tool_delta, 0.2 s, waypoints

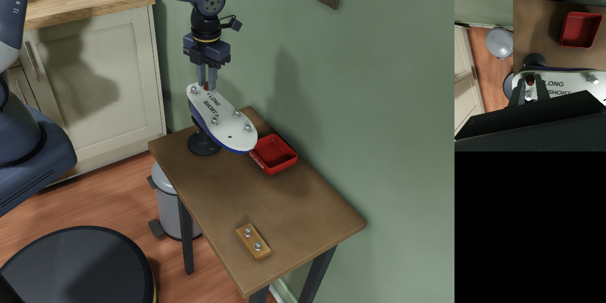R -36 559 809, 0 100 0, 79 0 -61, 23. Camera 752, 2 71 71, 100 -3 0

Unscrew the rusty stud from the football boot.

R500501500500500487477
